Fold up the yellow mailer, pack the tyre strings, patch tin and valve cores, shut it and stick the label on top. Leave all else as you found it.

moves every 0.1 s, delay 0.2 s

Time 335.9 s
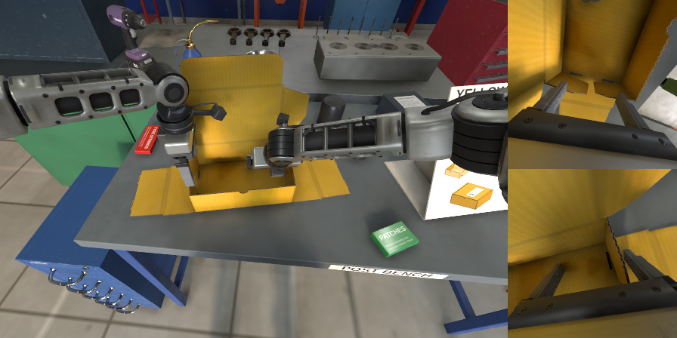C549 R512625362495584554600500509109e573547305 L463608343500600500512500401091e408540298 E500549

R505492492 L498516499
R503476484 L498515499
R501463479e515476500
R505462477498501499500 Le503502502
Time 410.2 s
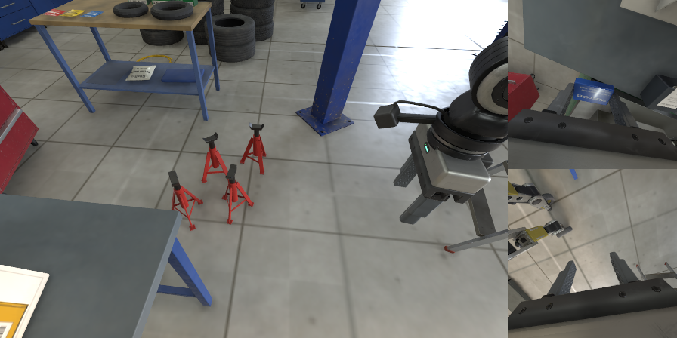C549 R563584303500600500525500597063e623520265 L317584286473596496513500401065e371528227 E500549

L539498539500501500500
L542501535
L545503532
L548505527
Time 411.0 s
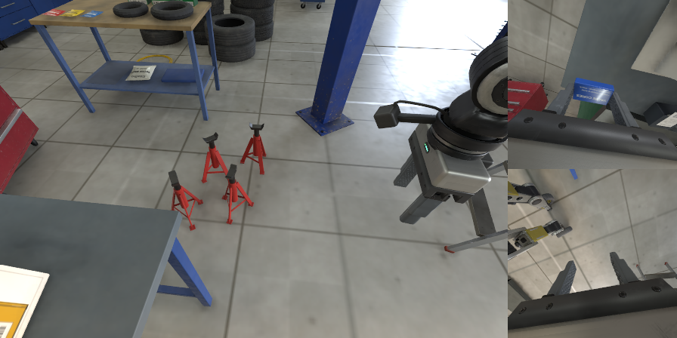C549 R563584303500600500525500597063e623520265 L352583316472596497511500401065e372533246 E500549

L554505513500501499500
L554506511
L554506509
L554506507
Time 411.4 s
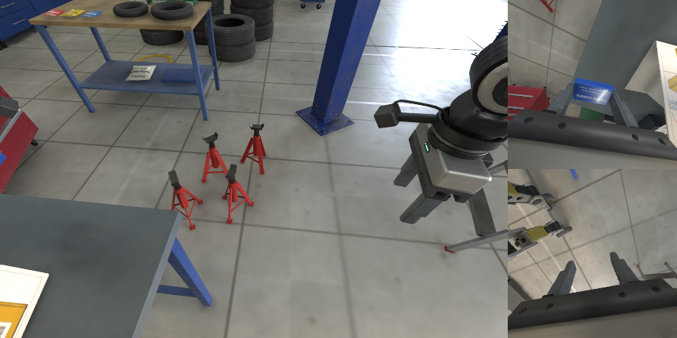C549 R563583303500600500525500597063e623520265 L375584322472596497510500401065e374534253 E500549

L555506506
L555506506
L555506506500501500500
L554506505e520505531
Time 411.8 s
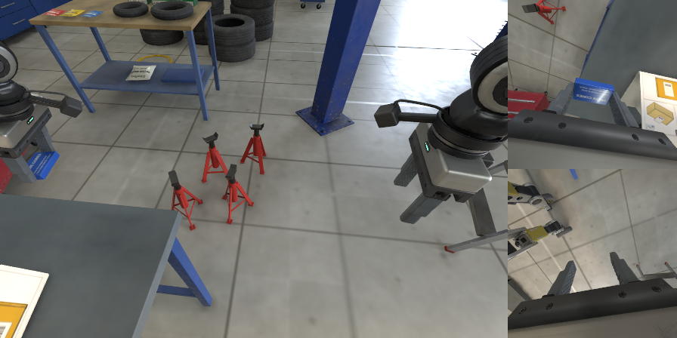C549 R563583303500600500525500597063e623520265 L398587326472596497510500401065e378538264 E500549

L554507504e522503531
L555506505e525499532
L555506505e528496532
L555506505e532494532
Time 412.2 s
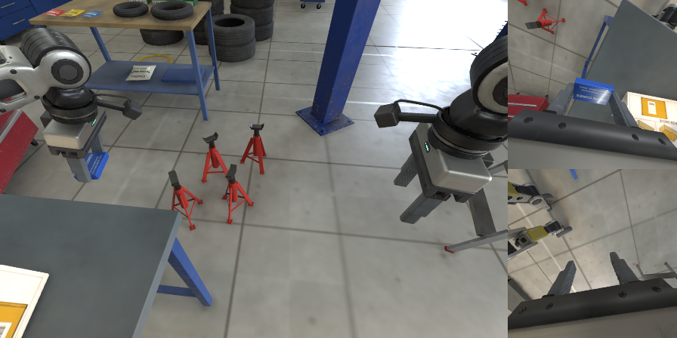C549 R563583303500600500525500597063e623520265 L421590328472596497509500400065e386540278 E500549

L555506505500501499500e535491531
L555506505e538494529
L553506505e539501525
L546505504e537505520
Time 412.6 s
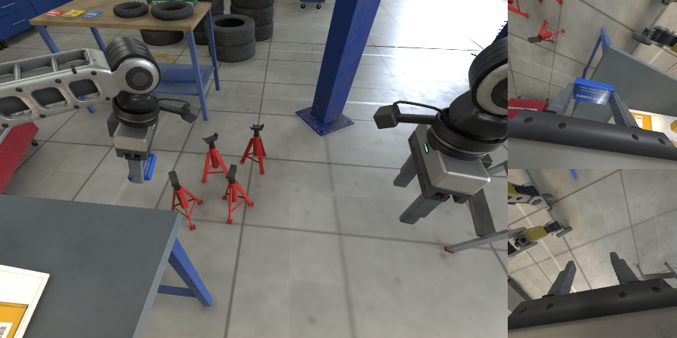C549 R563584303500600500525500597063e623520265 L445593330472596497509500400065e400538292 E500549

L536504503e530505514
L520502501e516502507
L507501500
hold
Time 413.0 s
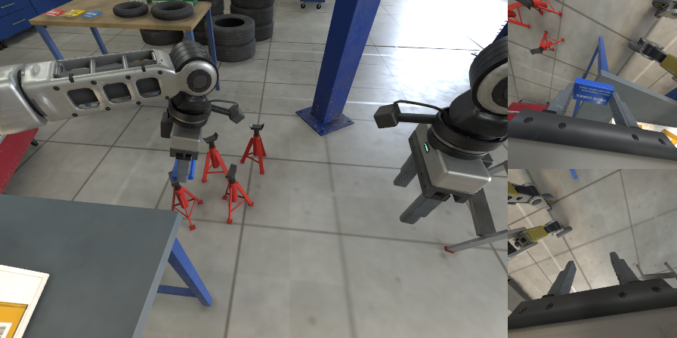C549 R563584303500600500525500597063e623520265 L465595332472596497508500400065e415539300 E500549

hold
B499500500
B496500500
B489500500
B480500501
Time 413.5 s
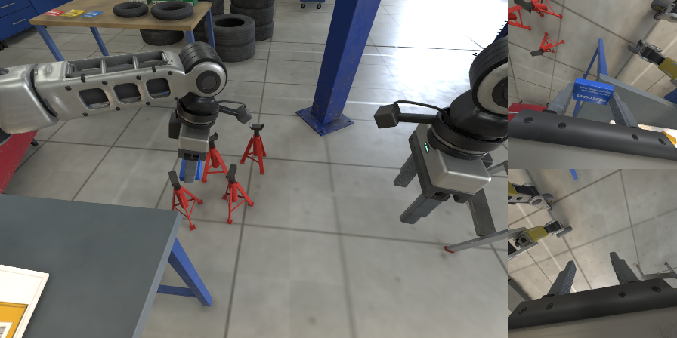C549 R563584303500600500525500597063e623520265 L467595332473596497508500400065e417539301 E500549

B471500501
B463500501
B456500501
B450500502
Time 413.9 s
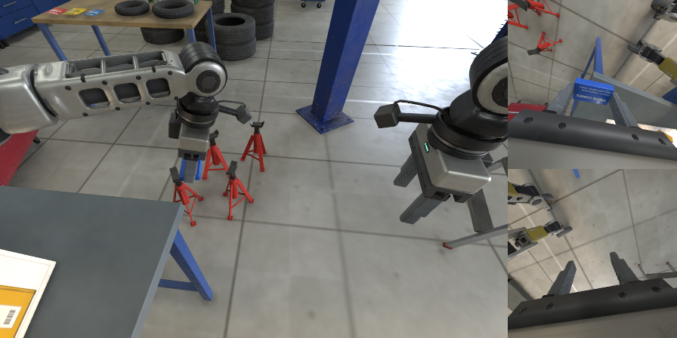C550 R563584303500600500525501597063e623520264 L467595332473596497508500400065e417539301 E500549

B444500502
B439500502
B435500502
B432500503
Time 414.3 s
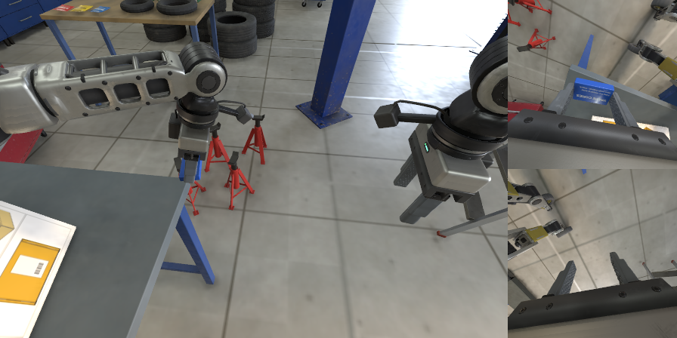C549 R563584303500600500525500597063e623520264 L467595332473596497508500400065e417539301 E500549

B430499503
B429499503
B429500502
B429500502
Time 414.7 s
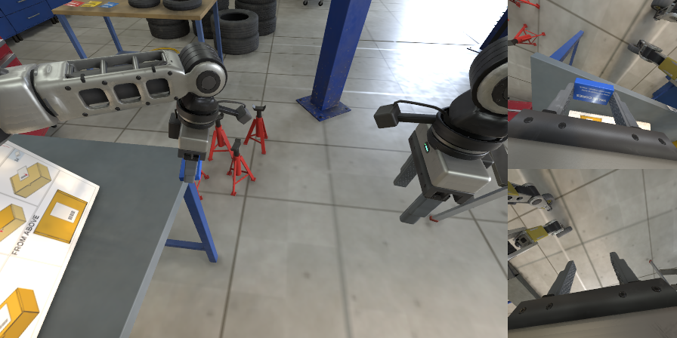C549 R563584303500600500525500597063e623520265 L467595332473596497508500400065e417539301 E500549

B431500502
B433500503
B437500503
B442500502
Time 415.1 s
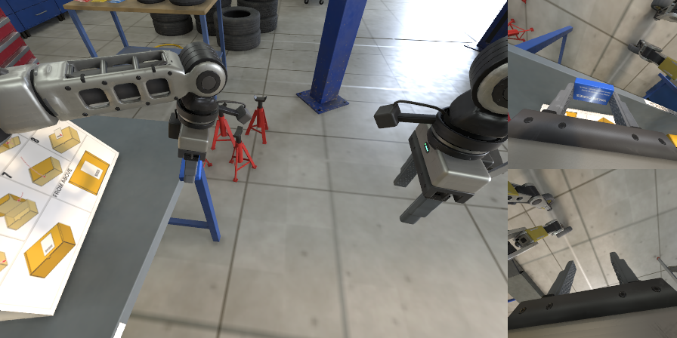C549 R563584303500600500525500597063e623520265 L467595332473596498508500400065e417539301 E500549

B448500501
B453500501
B460500502
B468500502
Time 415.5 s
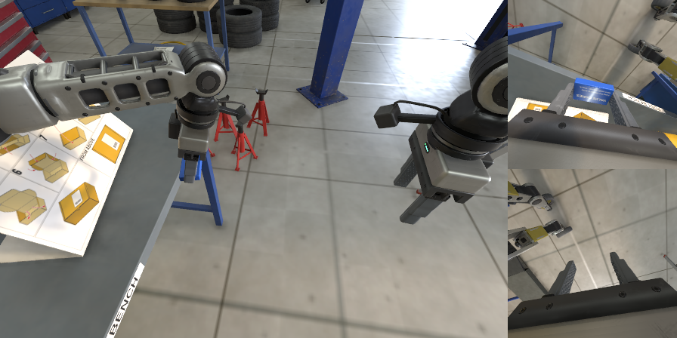C549 R563584304500600500525500597063e623520265 L467595332473596498508500400065e417539301 E500549

B476500501
B484500500
B492500500
B498500502
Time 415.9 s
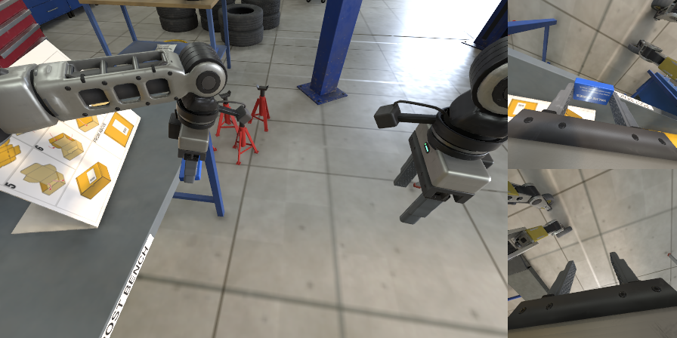C549 R563584304500600500525500597063e623520265 L467595332473596498508500400065e417539301 E500549

B501500508
B501500515
B500500522
L499500500 B499500529
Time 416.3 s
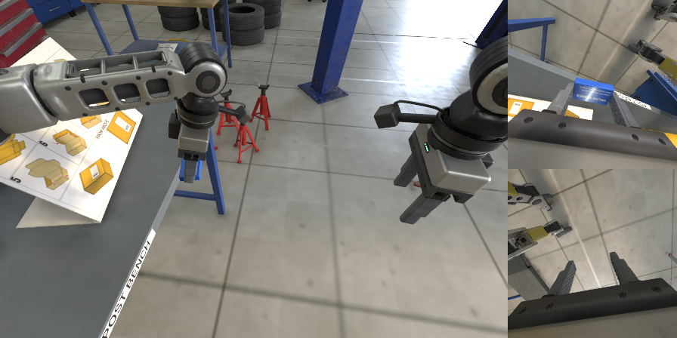C549 R563584303500600500525500597063e623520265 L467595332473596497508500400065e417539301 E500549

R499500500 L499500500 B499500536
B499500543
B500500549
B500500555
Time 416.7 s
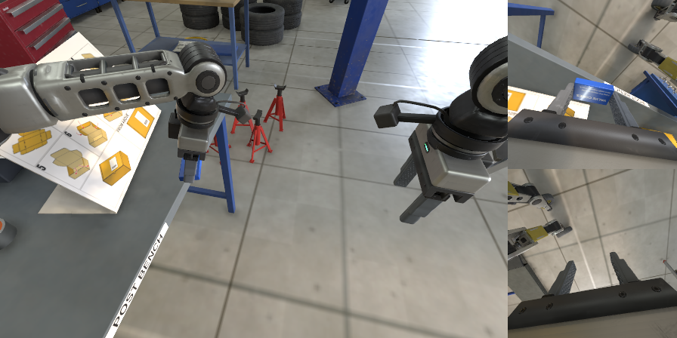C549 R563584303500600500525500597063e623520265 L466595332473596498508500400065e417539301 E500549

B500500560
L499500500 B500500565
B500500569
R500500501 B500500573
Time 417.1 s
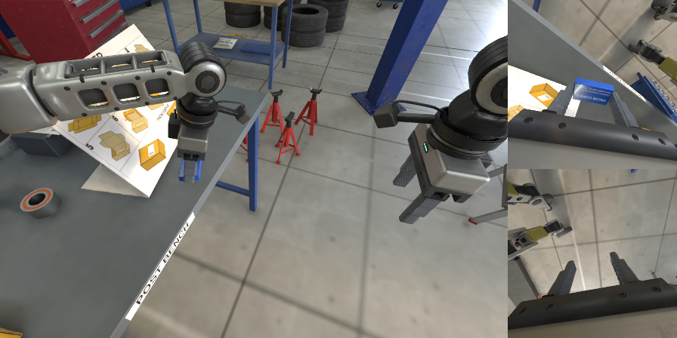C549 R562584303500600500525500597063e623520265 L466595332473596497508500400065e417539301 E500549

B500500577
R499500500 B500500580
B500500582
B500500583
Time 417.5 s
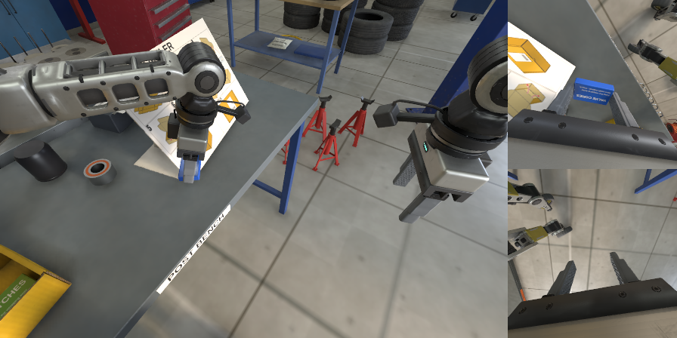C549 R563584304500600500525500597063e623520265 L466595332473596497508500400065e416539301 E500549

B500500585
B500500586
B500500585
B500500584
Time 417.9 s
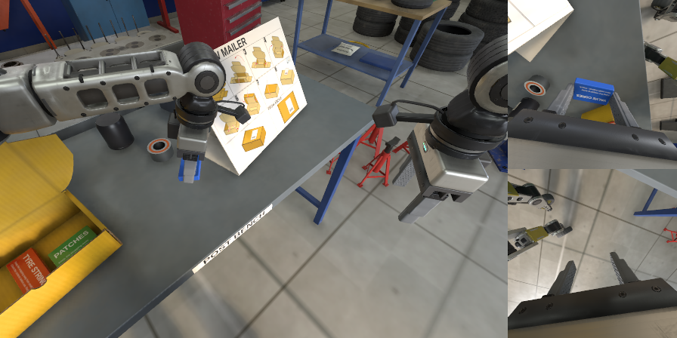C549 R562584304500600500525500597063e623520265 L466595332473596497508500400065e416539301 E500549

B500500583
B500500582
B500500579
B500500576
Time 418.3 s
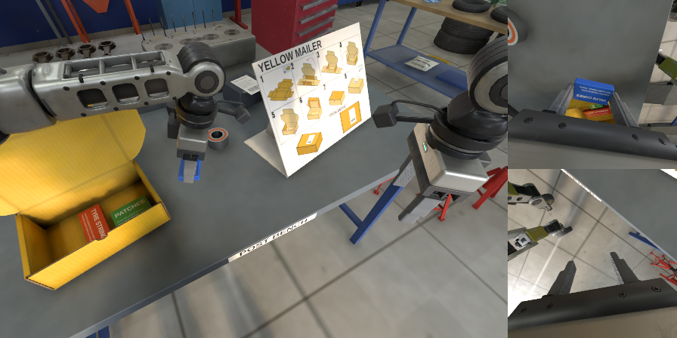C549 R562584304500600499525501597063e623520265 L466595332473596498508500400065e416539301 E500549

B500500572
B500500567
B500500563
B500500558
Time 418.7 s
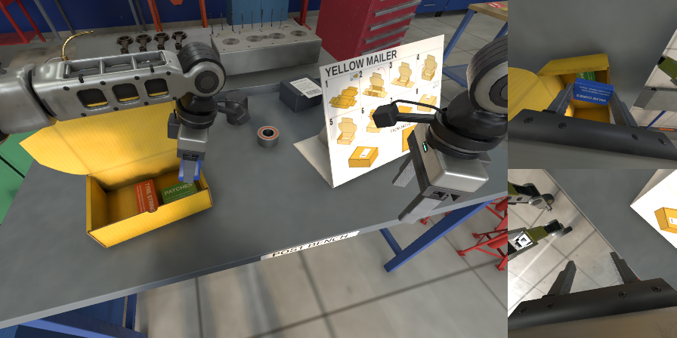C549 R562584304500600500525500597063e623520265 L466595332473596498508500400065e416539301 E500549

B500500552
R501500500 B500500546
B500500540
L501500500 B500500534
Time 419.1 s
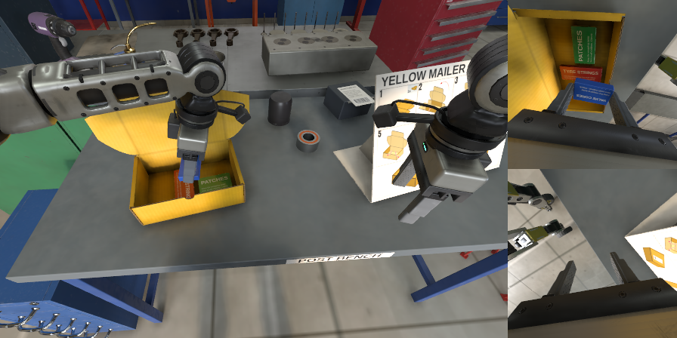C549 R562584304500600500525500597063e623520265 L466595332473596497508500400065e416539301 E500549

B500500527
R500500499 B500500520
B500500512
R501500499 L501499500
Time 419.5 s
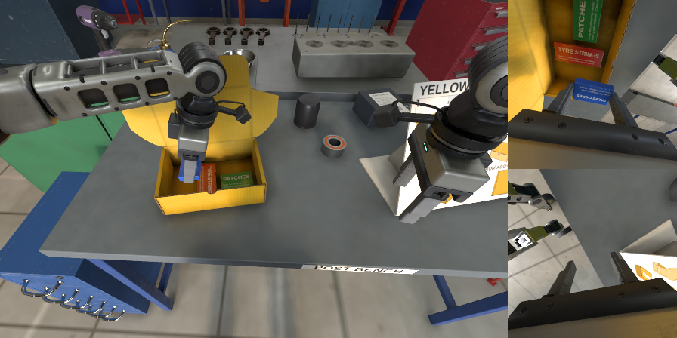C549 R563584304500600500525500597063e623520265 L467595332473596498508500400065e417539301 E500549

hold
hold
L500500500
hold
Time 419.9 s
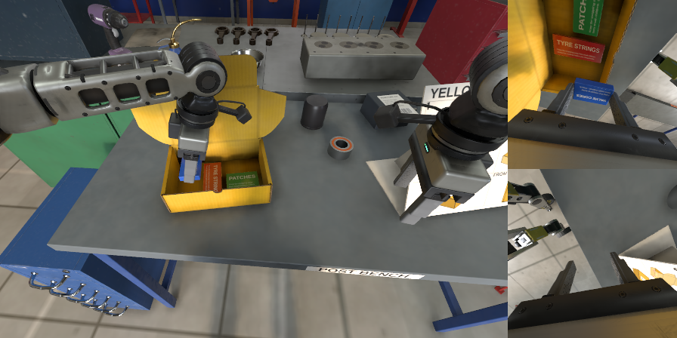C549 R563584303500600500525500597063e623520265 L467595332473596497508500400065e417539301 E500549

hold
L491507510500499500500
L482515519500498500500
L480522521500498500500
L483527518501498500500
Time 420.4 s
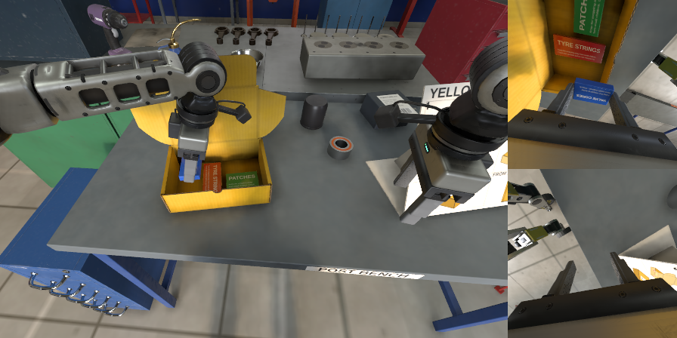C549 R563584303500600500525500597063e623520265 L465596334473596497509500400065e416540301 E500549

L490530511
L497531504
L501531500
L500530499
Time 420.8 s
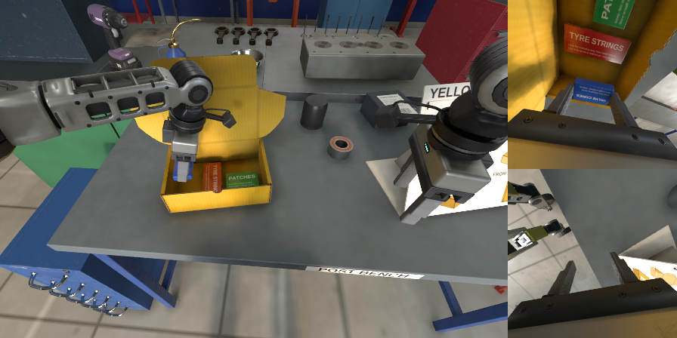C549 R563584303500600500525500597063e623520265 L458607341473596497512500401065e416544300 E500549

L500529500
L500526500500500500500
L501516500
L500505500
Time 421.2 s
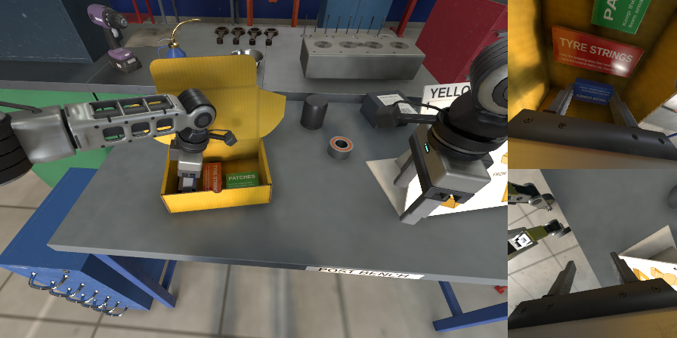C549 R563584303500600500525500597063e623520265 L458620341473596497512500401065e418551299 E500549

hold
hold
R491498515500498504470 L500500500500500500510
R481496530501496508500 L500498500500500500509
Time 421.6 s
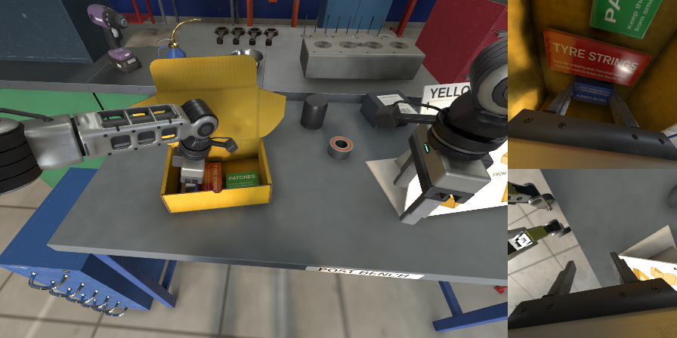C549 R563584303500600500525500597063e623520265 L459624341473596497512500401065e419553299 E500549

R474494541501494510500 L500485500e497489502
R471493545501494511500 L500470500
R470493547501494512500 L500460500
R470493547501493512500 L500457497
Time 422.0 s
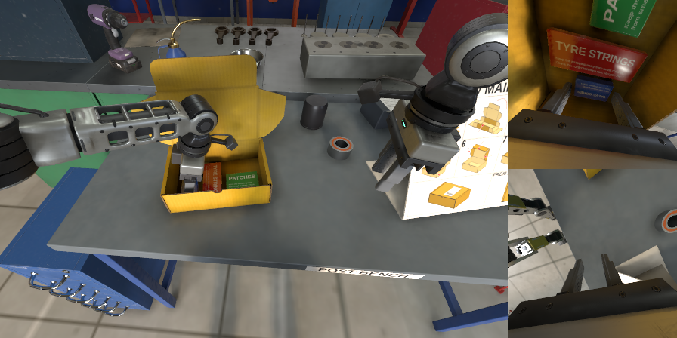C549 R554582316488599500518502598033e619519272 L459620341473596497511500401074e418551299 E500549

R471493548502493513500e476502528 L499457488500500499500
R471494548502493513500 L496459480500500498500
R472495548502493514500 L482465482500500492500
R472496549502493514500 L467472490501500486500
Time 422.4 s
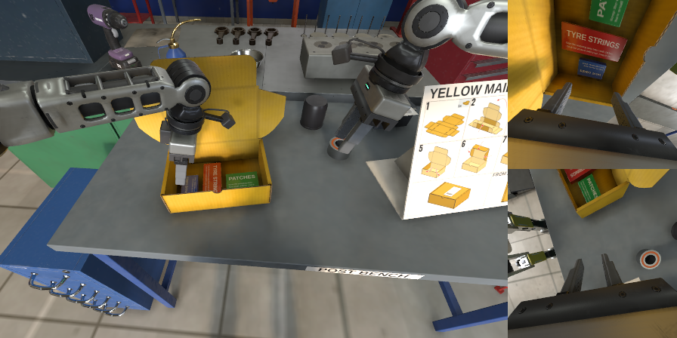C549 R542579337471596499508504600033e609520284 L458602337474596497511500401074e414543299 E500549

R472496549502492514500 L458477496501500483500
R473497548502492514500 L458478499502500482500
R479499543501493513500e455514523 L462481502502500483500
R483500536501494512500 L466483504501500484500e474493470
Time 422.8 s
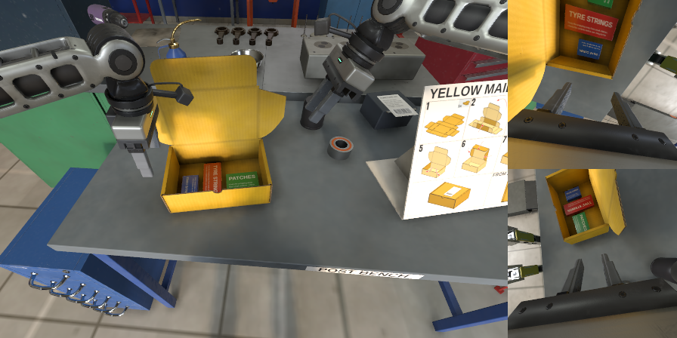C549 R529577357452588496496502600033e596526296 L445590333494600499511500401074e396539288 E500549

R488500524501496508500 L471484508501500484500
R494500511 L474484514502499483500
L480487519502499482500
R501500500 L486490524502500482500
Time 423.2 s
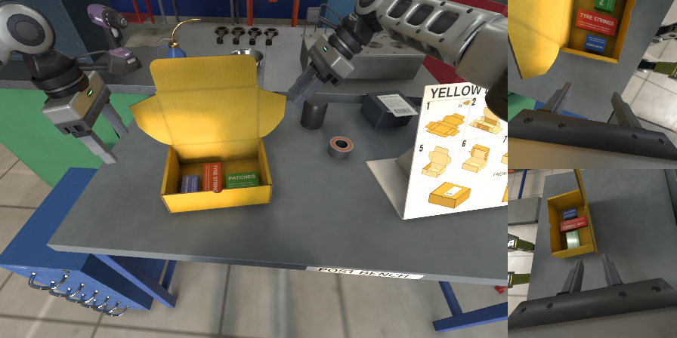C549 R523577370440580492488501599033e577531305 L431582336518598502511500401074e384536274 E500549

L494493530502500482500
L500495535502500482500
L504497536502500483500
L507499533502500486500
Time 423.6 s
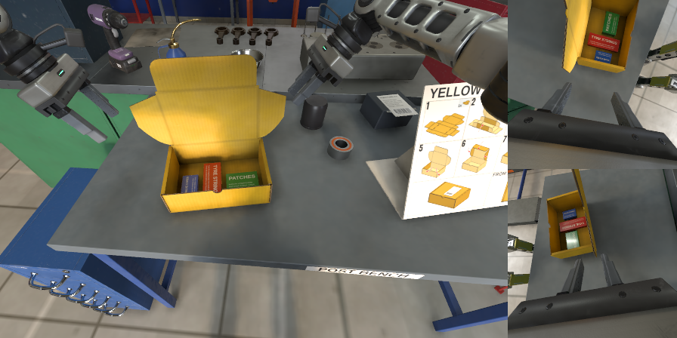C549 R523577370440580493488500599033e576531305 L426578347544590505512499401074e383537274 E500549

L506500523502500491500
hold
hold
L499500500500499500500
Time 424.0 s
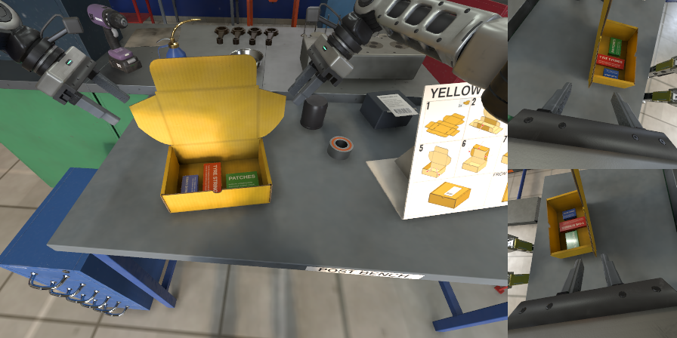C549 R523577370440580493488500599033e576531305 L428577359560580506511500401074e391540283 E500549

hold
R498503500500500500497 L502502501500500500460
R492511499 L509510501500500500460
R486519499 L515519501500500500468
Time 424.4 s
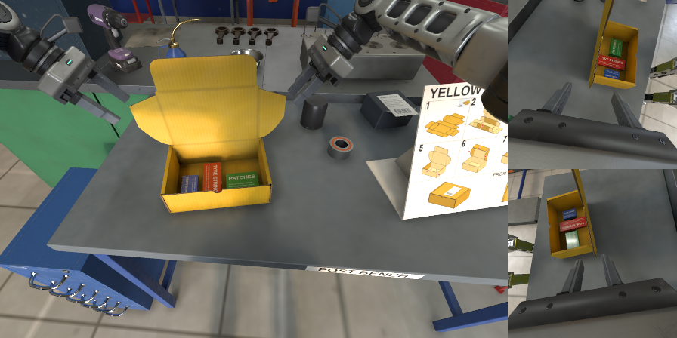C549 R523577370440580493488500599033e576531305 L428577359560580507512500401074e391540283 E500549

R483523499 L518524502
R485521498 L516522502e504506503
R491512499 L510512501
L503503500
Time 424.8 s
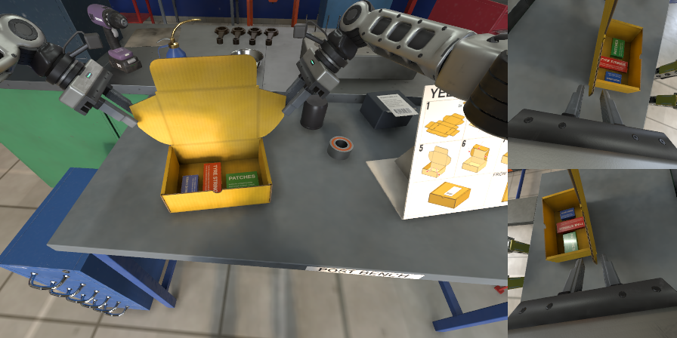C549 R517585370440580492488500599030e574535306 L434585360560580507512500401031e393544284 E500549

R500500500
hold
hold
R500500500500500500470 L500500500500500500470
hold
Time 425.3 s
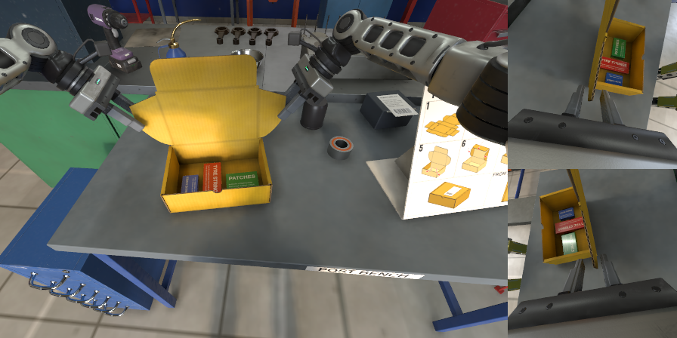C549 R515587369440580493488500599030e573536306 L436587360560580507512500401031e393544284 E500549

hold
hold
R500500500500501500500 L500500499500499500500
R500500498500506500500 L501500497500493500500
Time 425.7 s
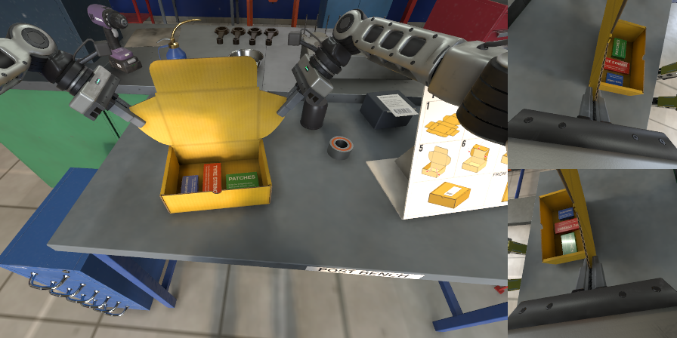C549 R515587369440580493488500599002e573536306 L435587360560580507512500401003e393544284 E500549

R500500495500512500500 L501500495500488500500
R500500492500517500500 L502500493500484500500
R500500491500519500500e533490487 L503500492500482500500
R499500491500519500500e527488488 L504500492500480500500
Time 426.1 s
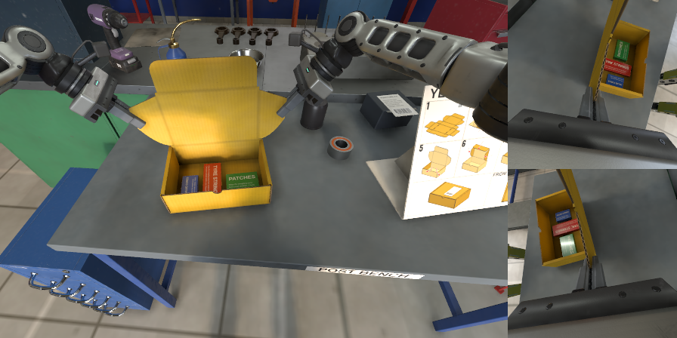C549 R515587369440580499497500600002e579536304 L436587359559580513521500402003e390544281 E500549

R498500491499519500500e520488491 L504500492499480500500
R497500491499520500500e515486492 L504499493499481500500
R496500492500520500500e512485493 L505500493500481500500
R496500492500519500500e507481495 L505500493501480500500
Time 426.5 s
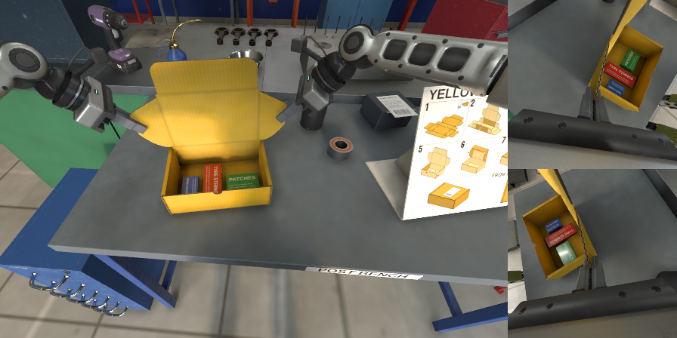C549 R515587365442580516525499597002e590532300 L437588356553580529548500412003e383544272 E500549

R496501492500519500500e502478497 L506500493501480500500
R495501492500520500500e498475498 L506500494501481500500
R495501492501520500500e493475500 L507500494501481500500
R494501492500519500500 L507500495501481500500
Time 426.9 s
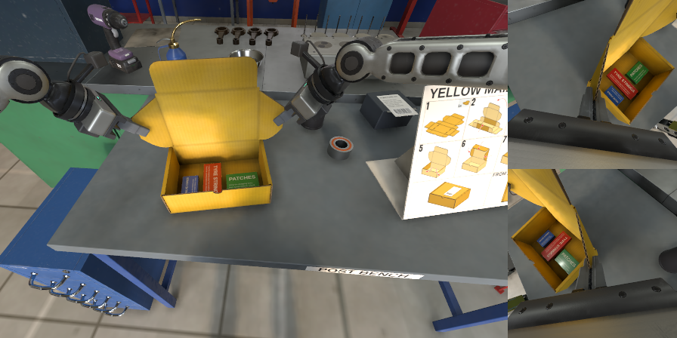C549 R514587361448579533552499585002e594524297 L439587353542579544571501429003e379542266 E500549

R494501493500519500500 L507501495501481499500
R494502493501520501500 L508501495501480499500
R494502494501520501500 L508501495502480499500
R493502494502519501500 L508501496503481499500
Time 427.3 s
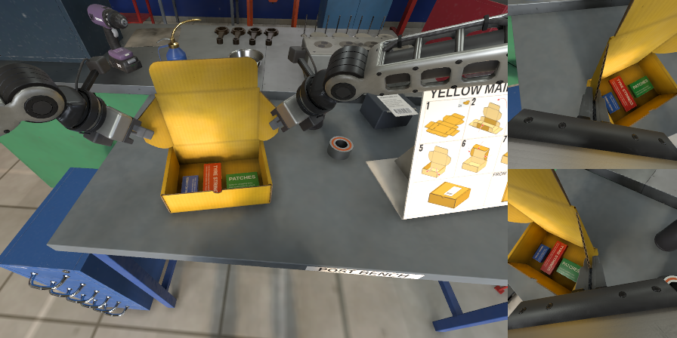C549 R511587358459578547574498567002e591516298 L442587350529578555588502452003e379542265 E500549

R493503495503519501500 L508502496503481499500
R493503494504519502500 L509502496504481499500
R493504494505519503500 L509503496505482499500
R493505494506518503500e480511509 L508504495507483498500e512511513
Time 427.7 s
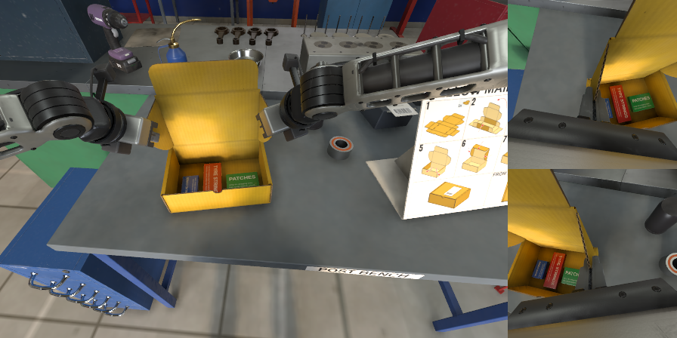C549 R509588355473575560590497543002e586518300 L445588348512576565598502480003e381545269 E500549

R494506493508517504500e478513509 L508506494509484498500
R495508493510515504500e479516508 L507507494511485499500
R496510492512512504500 L506509493513487499500
R498512492515508504500 L504511492516492500500
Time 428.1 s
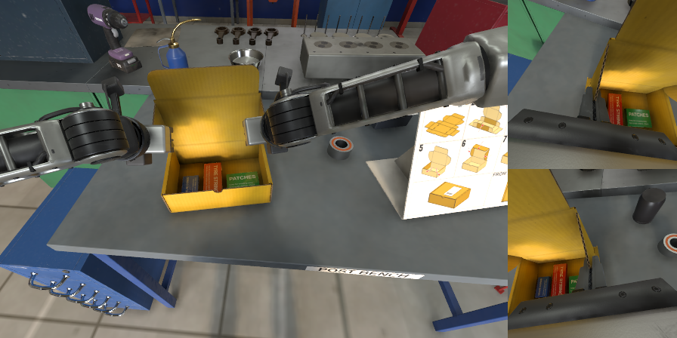C549 R506589353488568572598499518002e578524304 L449590346495568573600501506003e387551274 E500549

R500513491517505503500 L502513492517496501500
R501514492518502502500 L501514492518499502500
R502515493519500501500e487524501 L500514492518501503500
R503515494519498499500e490526499 L499514493518502504500
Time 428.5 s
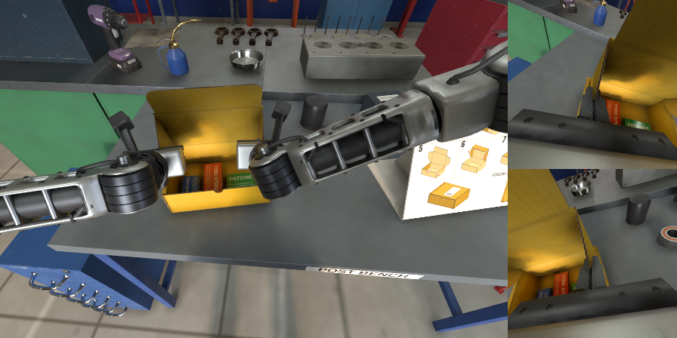C549 R504594349494549587600504505002e572534306 L451594343485549586598497519003e390560274 E500549

R503514495518497498500e498533495 L498514494517503505500
R503512496515497498500e501533493 L498512495515504505500
R503509497512498499500e503527493 L499510496511503504500
R501505498507499499500e502516495 L500505498506501502500
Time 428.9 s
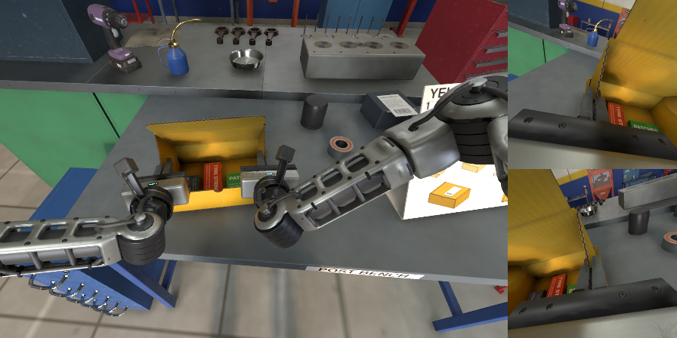C549 R505600346490523597600503510002e569546305 L451600340486523596599498515003e391567269 E500549

L500502499
hold
hold
hold
